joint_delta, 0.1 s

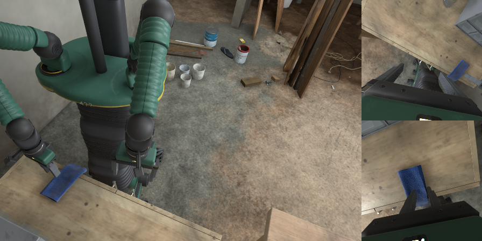R joints 16 47 40 112 -46 36 69, 452 -65 915, 1 6 -100, -27 -96 -7, 33. L joints 43 26 33 105 -7 54 -3, 466 281 1063, 1 -13 -99, 9 -99 14, 110. Torso joints 710. Base. Camera 824 449 1807, -64 -6 -77, -18 98 7

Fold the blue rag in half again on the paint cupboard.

R434536453459477526532500 B500500500
